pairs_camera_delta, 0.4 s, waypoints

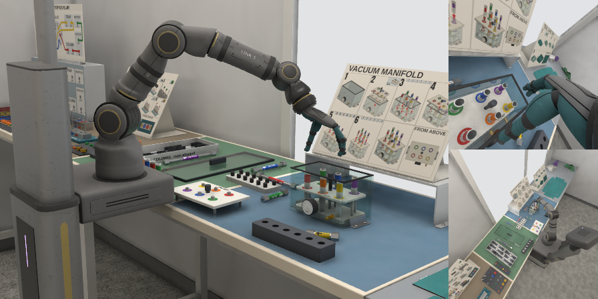R 262 1 1582, 1 98 22, 87 9 -48, 81, tips 13 -10 104, 18 88 105, 3 83 105. Base. Camera 553, 0 -97 -23

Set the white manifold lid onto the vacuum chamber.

position x=-7 y=+0 z=+7 rotation rx=+0.0 ry=-3.4 rz=-0.8 grip=-14 thumb thumb_x=+0 thumb_y=+10 thumb_z=+1 index index_x=+0 index_y=-12 index_z=+1 middle middle_x=+0 middle_y=-6 middle_z=+0 | base forward=+0 left=+0 turn_left=+0.0
